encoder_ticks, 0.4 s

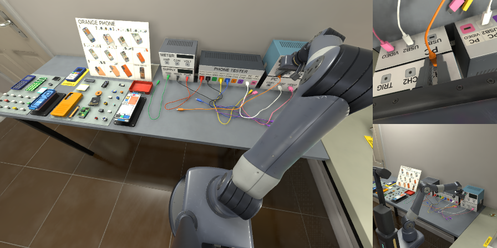R joints 28 37 58 15 59 -32, 636 -246 951, 49 -1 -87, 1 100 0, 10. Torso joints 343. Base. Camera 10 162 1355, 53 7 -84, 13 -99 0
2362,2468,2713,2219,2719,1685,10,343,0,0,2048

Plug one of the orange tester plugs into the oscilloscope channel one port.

2355,2494,2679,2225,2714,1692,0,343,0,0,2048
